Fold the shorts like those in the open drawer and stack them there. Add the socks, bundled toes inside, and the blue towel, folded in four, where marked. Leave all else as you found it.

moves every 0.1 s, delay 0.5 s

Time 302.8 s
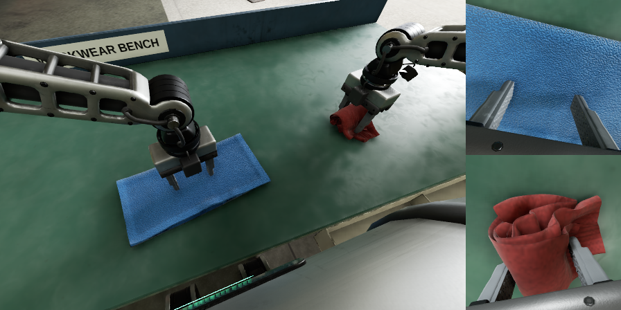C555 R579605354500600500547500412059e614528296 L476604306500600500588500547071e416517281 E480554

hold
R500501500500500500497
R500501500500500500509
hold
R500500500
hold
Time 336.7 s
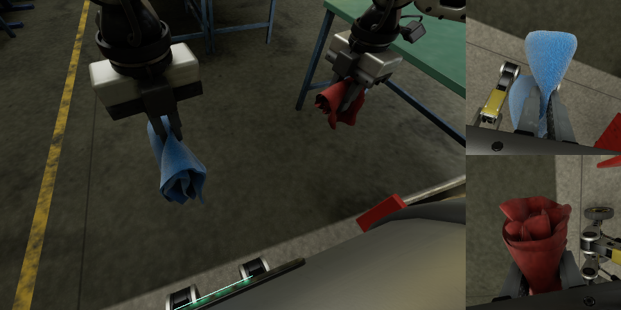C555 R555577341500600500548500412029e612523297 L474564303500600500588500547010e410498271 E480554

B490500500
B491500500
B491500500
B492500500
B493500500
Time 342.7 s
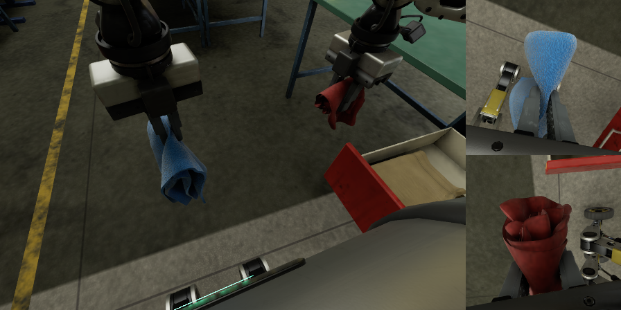C555 R555577341500600500548500412029e612523297 L474565303500600500588500547010e410498271 E480554

B492500500
B493500500
B495500500
B496500500
hold
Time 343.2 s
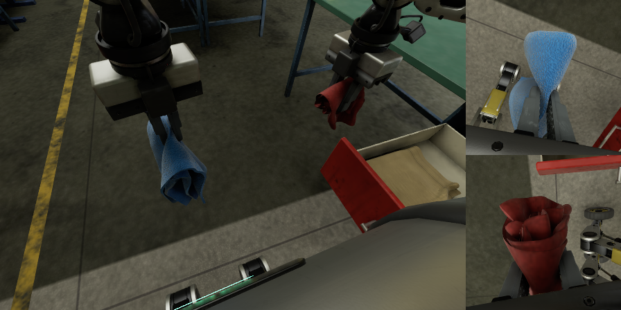C555 R555577341500600500548500412029e612523297 L474564303499600500588500547010e411498271 E480554

hold
B499500500
B497500500
B496500500
B494500500
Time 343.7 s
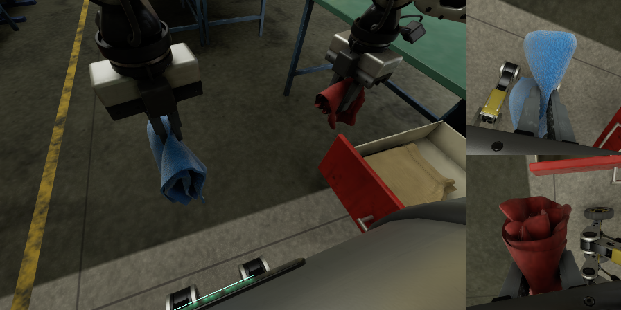C555 R555577341500600500548500412029e612523297 L474565303500600500588500547010e411498271 E480554

B493500500
B492500500
B491500500
B490500500
B490500500
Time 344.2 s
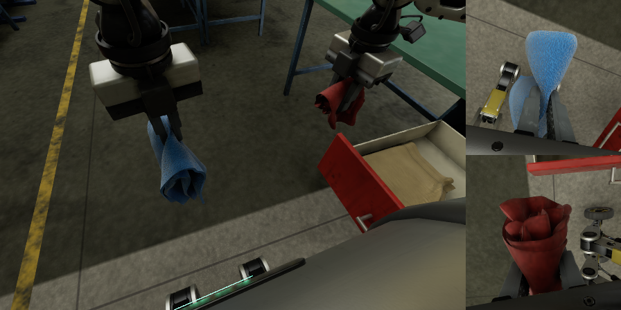C555 R555577341500600500548500412029e612523297 L474564303499600500588500547010e410498271 E480554

B490500500
B490500500
B491500500
B492500499
B493500499
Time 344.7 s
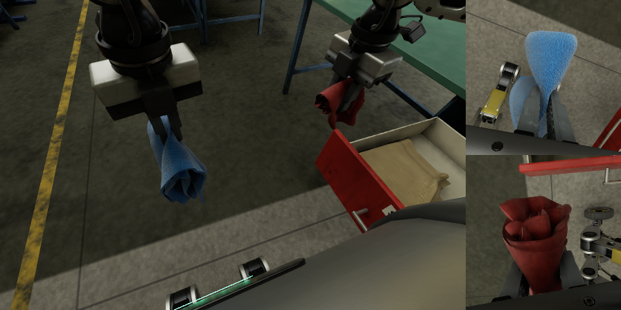C555 R555577341500600500548500412029e612523297 L474564303500600500588500547010e410498271 E480554

B493500500
B495500501
B497500500
B498500500
hold
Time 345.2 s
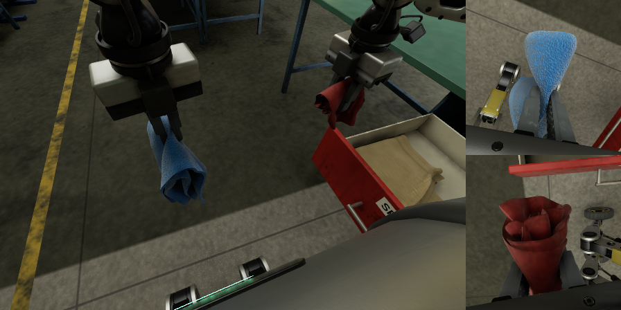C555 R555577341500600500548500412029e612523297 L474564303500600500588500547010e410498271 E480554

B499500500
B497500500
B495500500
B494500500
B493500500
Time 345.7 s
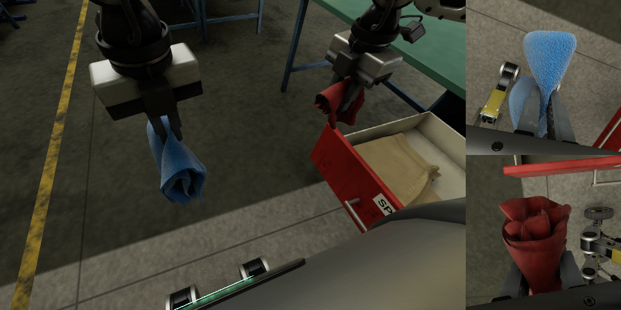C555 R555577341500600500548500412029e612523297 L474565303500600500588500547010e410498271 E480554

B492500500
B491500500
B490500500
B490500500
B490500500
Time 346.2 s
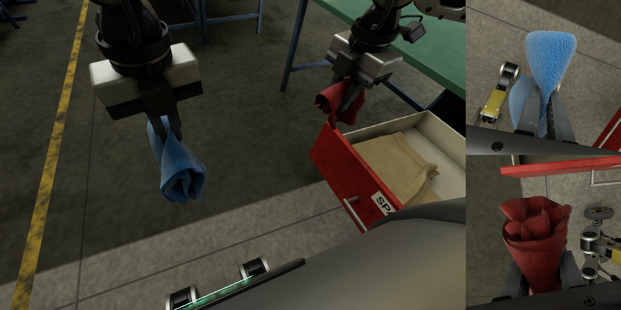C555 R555577341500600500548500412029e612523297 L474564303500600500588500547010e410498271 E480554

B490500500
B491500500
B492500500
B493500500
B494500500
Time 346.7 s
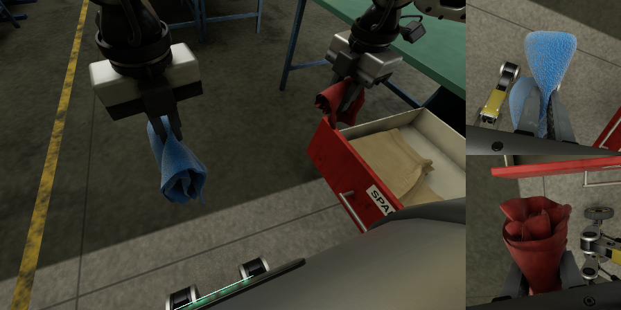C555 R555577341500600500548500412029e612523297 L474564303500600500588500547010e410498271 E480554

B495500500
B496500500
hold
hold
B499500500
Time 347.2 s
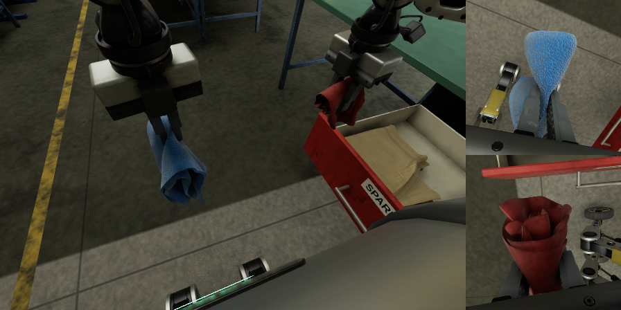C555 R555577341500600500548500412029e612523297 L474564303499600500588500547010e410498271 E480554

B497500500
B495500500
B493500500
B492500500
B492500500
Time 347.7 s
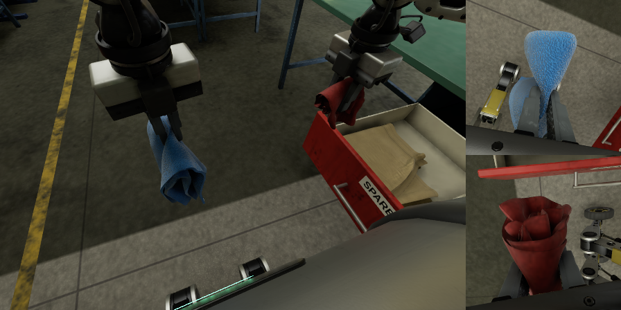C555 R555577341500600500548500412029e612523297 L474564303499600500588500547010e410498271 E480554

B491500499
B490500499
B490500500
B490500501
B491500500
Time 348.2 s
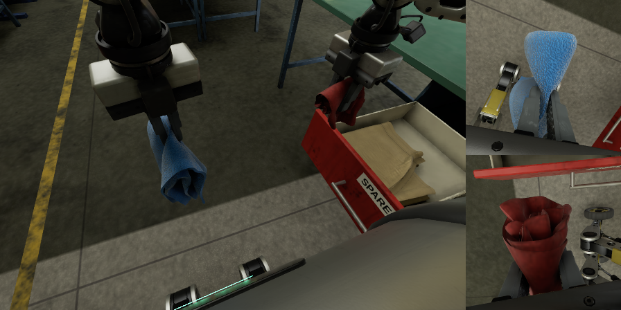C555 R555577341500600500548500412029e612523297 L474564303500600500588500547010e410498271 E480554

B491500500
B492500500
B493500500
B494500500
B495500500
